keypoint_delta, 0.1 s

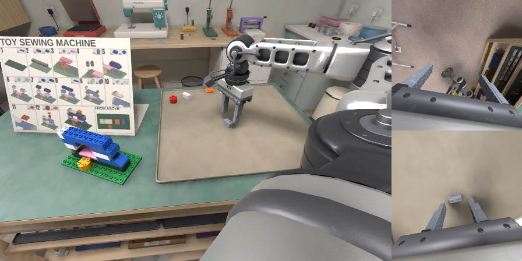R 118 352 475, 0 100 0, -50 0 87, 52. L -512 282 -250, 0 100 0, -5 0 100, 110. Base. Head -47 42. Camera 405, 0 67 74, 100 0 0

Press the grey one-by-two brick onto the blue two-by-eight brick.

R500502499500500501500499501 L500500500 B500500500
